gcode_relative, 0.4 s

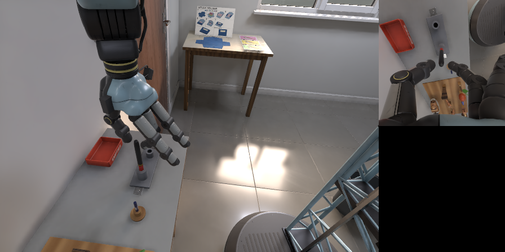R 647 -137 1020, 0 0 -100, -89 45 0, 28, tips 0 -27 176, 30 122 160, 0 24 178, -30 122 160. Camera 551 212 1353, -8 -76 -64, -100 7 4

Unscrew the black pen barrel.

G91 G1 X1.7 Y-1.9 Z-18.8 A0.0 B0.0 C0.0 S10.6
M100 (thumb) 0.0 7.0 0.0
M100 (middle) 0.0 -6.9 0.0
